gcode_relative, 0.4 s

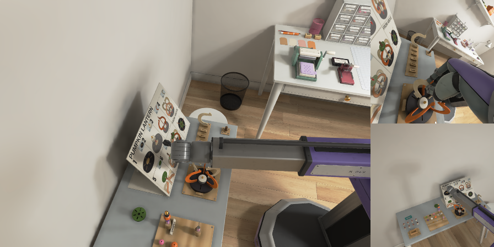R 711 -206 147, 0 -1 -100, -72 -70 1, 0, tips 16 41 122, 23 59 122, 7 53 123, -8 29 65, -17 31 57. Base. Camera 803 346 1070, -5 -62 -78, -100 7 1

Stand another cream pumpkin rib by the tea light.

G91 G1 X1.6 Y6.6 Z-3.8 A0.0 B0.0 C-0.8 S0.0
